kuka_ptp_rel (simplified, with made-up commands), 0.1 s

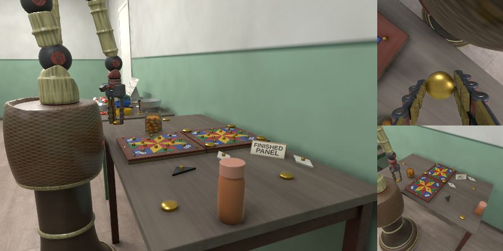R joints -31 -12 48 131 4 12 -33, 245 137 89, -1 2 -100, -86 50 1, 42. Torso joints 315. Base. Camera 524 -1207 371, 6 97 -23, 100 -6 0

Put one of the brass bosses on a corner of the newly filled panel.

PTP_REL {A1 5.22, A2 0.21, A3 0.13, A4 -0.02, A5 -0.26, A6 -0.31, A7 -3.31}
GRIP(33.2)
